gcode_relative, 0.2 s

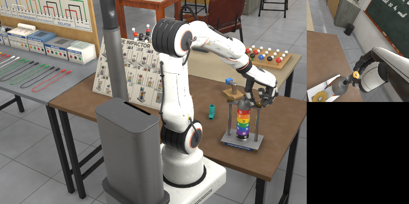R 519 -23 231, -1 0 -100, 79 -62 -1, 21, tips 22 46 176, 33 90 178, 9 88 177, -14 58 90, -30 56 81. Base. Camera -704 -715 1083, 57 63 -52, 71 -70 -7

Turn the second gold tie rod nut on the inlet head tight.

G91 G1 X0.5 Y0.0 Z-0.2 A0.0 B0.3 C-12.7 S5.6
M100 (thumb) -0.2 -1.0 0.2
M100 (ring) -0.1 0.4 -2.2
M100 (little) 0.4 0.9 -1.6
